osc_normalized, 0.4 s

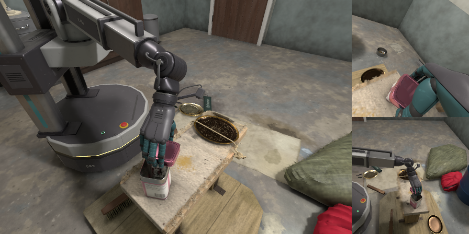R 427 -579 146, -1 0 -100, -36 -93 1, 77, tips 15 0 122, 22 92 122, 4 92 123, -12 90 120, -28 85 106. Camera 452 -912 549, 2 77 -64, 100 -5 -2

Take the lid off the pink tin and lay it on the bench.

[0.315, 0.331, -0.139, -0.004, -0.005, -0.374, -0.34, 0.000, 0.000, 0.000, 0.000, 0.000, 0.000, 0.000, 0.000, 0.000, 0.000, 0.000, 0.000, 0.000, 0.000, 0.000]
